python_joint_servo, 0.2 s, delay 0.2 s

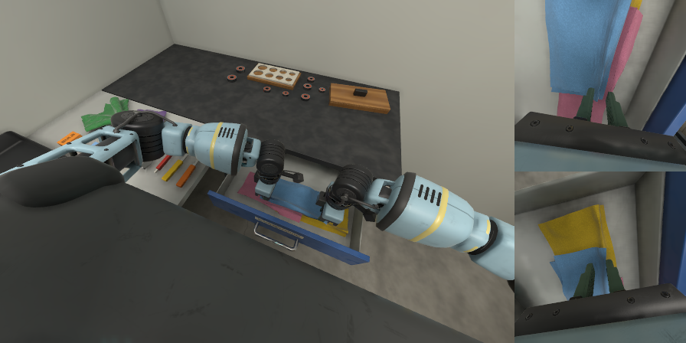R joints 96 28 -94 101 -113 80 -15, 451 -101 700, -1 0 -100, -100 -1 1, 22. L joints 95 28 -92 101 66 -80 -15, 450 96 700, -1 -1 -100, -100 1 0, 23. Torso joints 369. Base. Head 23 57. Camera 192 27 1257, 50 21 -84, 39 -92 0
right.servo_j([1.682, 0.496, -1.645, 1.764, -1.973, 1.390, -0.259])
right.gripper.move(0.022)
left.servo_j([1.653, 0.494, -1.609, 1.766, 1.149, -1.401, -0.265])
left.gripper.move(0.023)
torso.move(0.369)
base.move(0.000, 0.000, 0.000)
head.move(0.400, 0.999)

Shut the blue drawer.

right.servo_j([1.728, 0.519, -1.626, 1.849, -1.930, 1.441, -0.209])
right.gripper.move(0.025)
left.servo_j([1.688, 0.517, -1.581, 1.852, 1.183, -1.460, -0.222])
